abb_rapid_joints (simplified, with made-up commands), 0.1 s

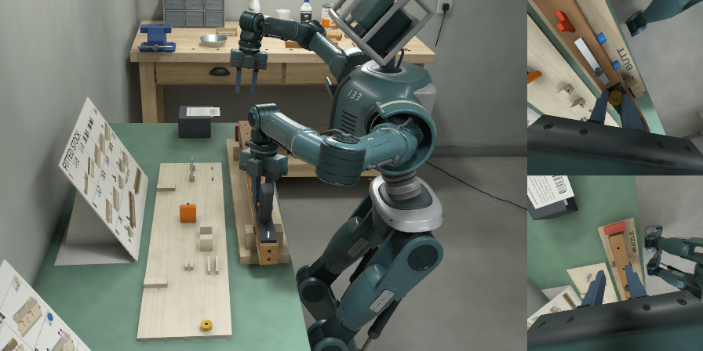R joints 115 75 -92 118 -73 99 -44, 373 -312 1082, 8 9 -99, -100 1 -8, 35. L joints 111 53 -105 126 -81 91 119, 361 214 990, 0 11 -99, -75 66 7, 24. Torso joints 379. Base. Camera 489 1491 1733, -9 -88 -47, -100 8 3
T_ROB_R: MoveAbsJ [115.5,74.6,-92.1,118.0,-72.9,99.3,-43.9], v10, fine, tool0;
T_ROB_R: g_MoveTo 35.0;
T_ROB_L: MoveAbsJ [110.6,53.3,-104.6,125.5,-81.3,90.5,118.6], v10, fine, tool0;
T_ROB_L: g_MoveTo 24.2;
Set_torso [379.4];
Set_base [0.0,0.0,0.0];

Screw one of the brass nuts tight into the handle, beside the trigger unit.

T_ROB_R: MoveAbsJ [115.5,74.6,-92.1,118.1,-72.9,99.3,-43.8], v10, fine, tool0;
T_ROB_L: MoveAbsJ [110.1,53.4,-104.3,125.2,-81.0,90.9,91.5], v20, fine, tool0;
T_ROB_L: g_MoveTo 17.8;
Set_base [-0.2,0.0,0.0];
